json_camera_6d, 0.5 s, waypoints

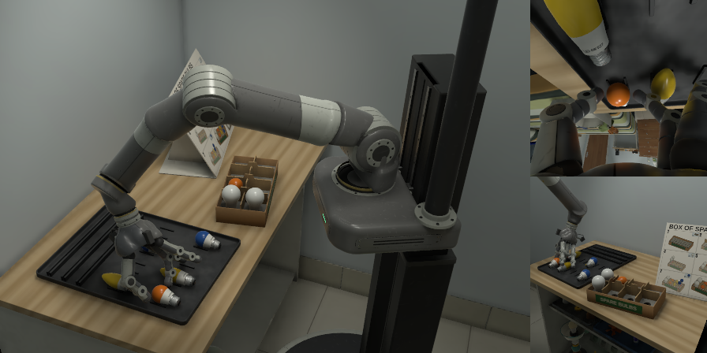R -271 272 1581, 33 92 24, 64 -40 66, 49, tips 0 -38 176, 30 122 160, 0 35 178, -30 123 159. Base. Camera 1160, 3 -83 -56
{"arm": {"position": [-0.271, 0.272, 1.581], "rotation": [-0.695, 0.063, 0.716, 0.641, -0.397, 0.657], "gripper": 0.049, "thumb": [0.000, -0.038, 0.176], "index": [0.030, 0.122, 0.160], "middle": [0.000, 0.035, 0.178], "ring": [-0.030, 0.123, 0.159]}, "base": [0.000, 0.000, 0.000]}

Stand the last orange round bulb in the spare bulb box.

{"arm": {"position": [-0.269, 0.278, 1.583], "rotation": [-0.696, 0.060, 0.715, 0.641, -0.396, 0.657], "gripper": 0.049, "thumb": [0.000, -0.037, 0.176], "index": [0.030, 0.125, 0.156], "middle": [0.000, 0.035, 0.178], "ring": [-0.030, 0.125, 0.157]}, "base": [0.000, 0.000, 0.000]}
